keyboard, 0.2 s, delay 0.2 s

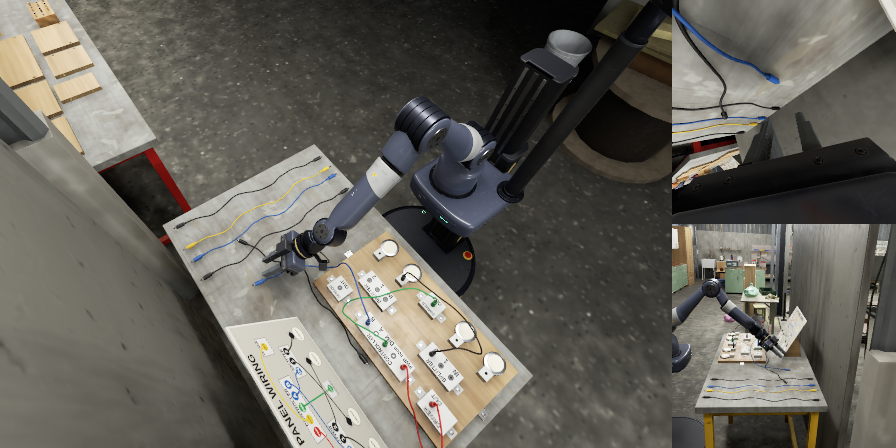R -169 906 379, -78 60 -17, 11 -14 -98, 35. Base. Camera 1008, 2 87 50, 100 -3 0

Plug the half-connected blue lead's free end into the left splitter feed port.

> a7 f19 s2 i1 q2 j1
